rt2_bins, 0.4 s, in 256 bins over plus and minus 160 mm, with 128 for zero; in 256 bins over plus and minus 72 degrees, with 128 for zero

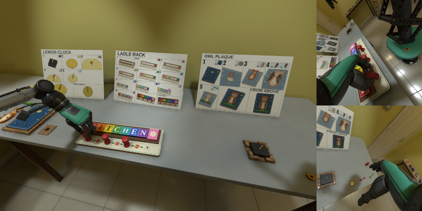R 421 -411 270, -1 0 -100, 69 -72 -1, 96, tips 15 -12 123, 21 106 124, 4 106 125, -13 107 122, -28 104 102. L 435 406 59, 2 3 -100, 5 100 3, 18, tips 15 -30 124, 24 -64 125, 5 -62 123, -10 -42 56, -22 -42 51. Base. Head 11 32. Camera 149 18 495, 76 17 -63, 20 -98 -3

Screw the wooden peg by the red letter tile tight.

0 128 128 128 128 128 128 0 128 128 128 128 128 128 128 128 128 128 128 128 128 128 128 128 129 128 127 126 165 196 127 145 133 129 118 130 128 120 130 128 128 128 128 128 128 128 128 128 128 128
